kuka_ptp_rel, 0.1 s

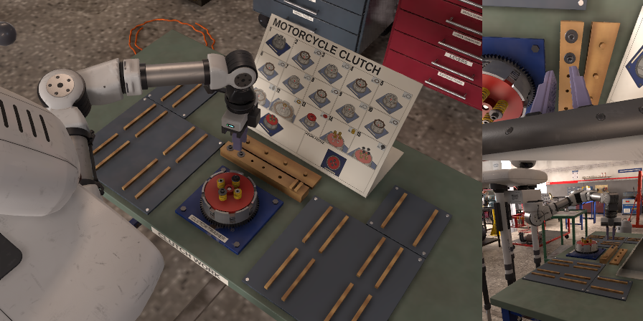R joints -62 108 88 104 72 88 32, 721 65 82, -1 0 -100, 96 27 -1, 20. Torso joints 574. Base. Camera 34 -474 1026, 51 40 -76, 62 -79 0

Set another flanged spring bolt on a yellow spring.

PTP_REL {A1 0.24, A2 -0.02, A3 1.10, A4 -0.20, A5 0.21, A6 -0.90, A7 -5.51}
